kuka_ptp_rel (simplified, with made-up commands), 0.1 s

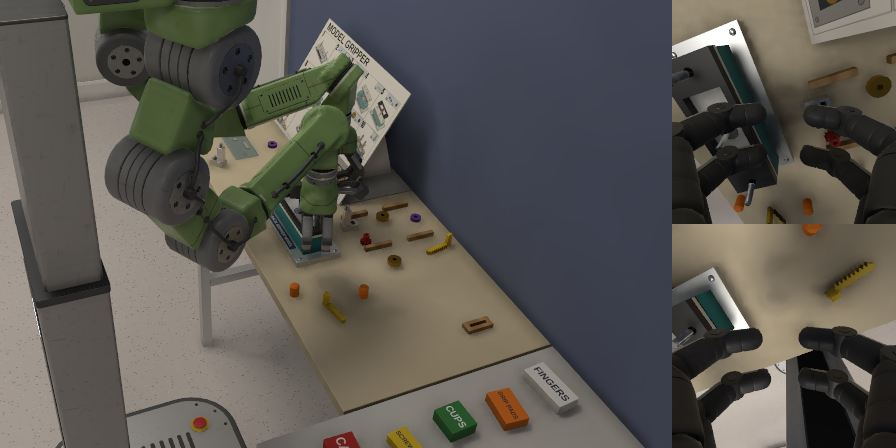R joints -31 -34 54 85 132 132 -85, 340 -41 111, 0 1 -100, -39 -92 -1, 25, tips 18 -23 131, 18 19 131, -18 19 131, -18 -19 131. L joints -10 -8 31 85 126 139 -64, 454 134 106, 0 1 -100, 94 -34 -1, 26, tips 18 21 131, 18 -21 130, -18 -21 131, -18 21 130. Torso joints 816. Base. Camera -191 -1096 1050, 38 70 -60, 90 -43 8

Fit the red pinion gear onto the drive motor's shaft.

R: PTP_REL {A1 3.22, A2 -2.63, A3 -0.58, A4 1.01, A5 2.19, A6 -3.56, A7 -8.81}
R: GRIP(20.0)
R: SET_thumb({thumb_x 0.0, thumb_y 3.2, thumb_z -0.1})
L: PTP_REL {A1 -2.88, A2 3.63, A3 -2.21, A4 -2.59, A5 1.50, A6 -2.14, A7 4.39}
L: GRIP(25.5)
